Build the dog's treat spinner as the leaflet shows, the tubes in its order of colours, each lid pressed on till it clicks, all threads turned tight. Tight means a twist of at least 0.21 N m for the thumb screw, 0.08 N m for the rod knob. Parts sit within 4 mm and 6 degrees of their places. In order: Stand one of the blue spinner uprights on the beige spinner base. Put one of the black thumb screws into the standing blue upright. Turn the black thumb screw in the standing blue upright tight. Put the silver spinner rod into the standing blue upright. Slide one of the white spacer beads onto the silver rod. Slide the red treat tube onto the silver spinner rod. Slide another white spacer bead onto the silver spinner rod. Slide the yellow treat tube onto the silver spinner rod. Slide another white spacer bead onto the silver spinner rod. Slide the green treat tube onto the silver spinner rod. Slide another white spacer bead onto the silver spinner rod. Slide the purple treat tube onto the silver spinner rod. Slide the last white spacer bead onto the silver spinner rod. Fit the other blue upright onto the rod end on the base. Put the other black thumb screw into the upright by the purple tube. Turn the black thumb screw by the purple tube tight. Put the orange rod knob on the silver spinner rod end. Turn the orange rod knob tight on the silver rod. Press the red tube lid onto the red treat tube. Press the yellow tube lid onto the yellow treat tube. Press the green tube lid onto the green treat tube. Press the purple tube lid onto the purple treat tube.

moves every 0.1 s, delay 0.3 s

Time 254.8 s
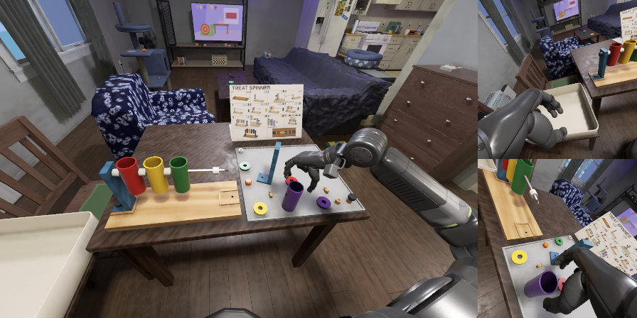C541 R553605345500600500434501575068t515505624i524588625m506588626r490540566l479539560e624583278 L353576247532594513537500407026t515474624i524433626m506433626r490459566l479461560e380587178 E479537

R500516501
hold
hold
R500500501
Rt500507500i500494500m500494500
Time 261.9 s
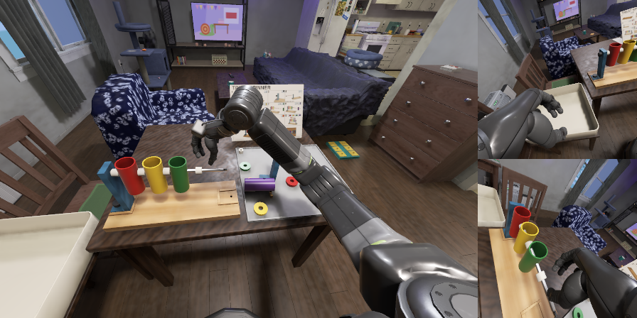C542 R478586350490599496428495569033t515523624i524571625m506570625r490541566l479539560e561588324 L354576247532594512537500407026t515474624i524433626m506433626r490459566l479461560e380586178 E479537

B500499500
B498494500
B494485500
B490475501
B486465501
B483456501
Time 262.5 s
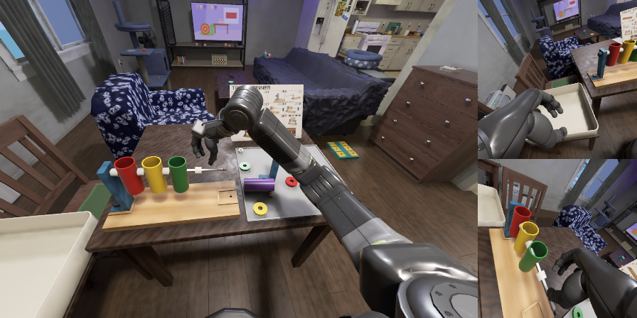C542 R479586350490599496428496569033t515523624i524571625m506570625r490541566l479539560e561588324 L354576247533594512537500407026t515474624i524433626m506433626r490459566l479461560e381586178 E479537

R503499499 B480449501
B478443502
B476439502
B475436502
B474435502
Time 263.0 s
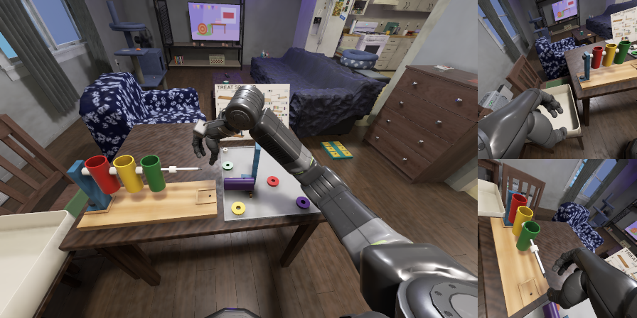C542 R479586350490599496428496569033t515523624i524571625m506570625r490541566l479539560e559589324 L354576247532594512537500407026t515474624i524433626m506433626r490459566l479461560e377586178 E479537

B475435502
B476438501
B478443501
B480449501
B482456502
